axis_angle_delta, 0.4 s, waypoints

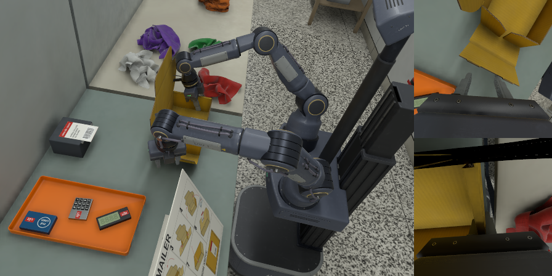R 522 -126 22, -34 -2 -94, 4 -100 1, 9. L 547 268 107, 1 -20 -98, -90 -43 8, 52. Base. Camera 382 913 958, 5 -68 -73, -97 -20 11

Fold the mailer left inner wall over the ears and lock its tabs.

right position: -0.2 0.0 -0.8; rotation: -0.16 0.91 0.38 1.9; gripper: 0.8
left position: 0.0 -1.7 1.2; rotation: -0.37 0.20 0.91 9.7; gripper: 5.2
base: 0.0 0.0 0.0
